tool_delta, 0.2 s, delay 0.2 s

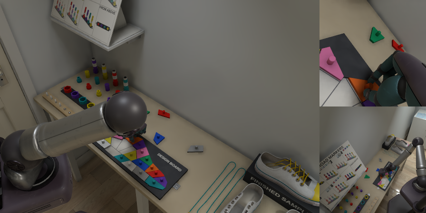R -108 924 771, 0 100 2, 31 -2 95, 3, tips 15 33 125, 16 57 127, 6 45 64, -10 42 57, -22 42 52. Camera 955, 0 69 72, 100 -1 0

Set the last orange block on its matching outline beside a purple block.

R495503471500500503509t500495499i499508499m500497505r500499504l501498503
